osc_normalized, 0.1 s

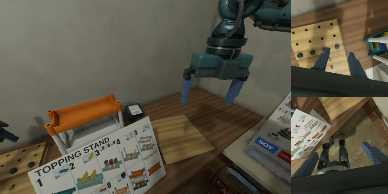R 383 -163 1264, 0 0 -100, 0 -100 0, 110. L 428 563 1046, 30 0 -95, 0 -100 0, 46. Base. Camera 119 1 1431, 86 1 -51, 1 -100 0

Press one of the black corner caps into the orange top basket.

[0.000, 0.000, 0.000, 0.000, 0.000, 0.000, -1.00, -0.003, 0.004, -0.112, 0.000, 0.000, 0.000, 0.16, 0.000, 0.000, 0.000]
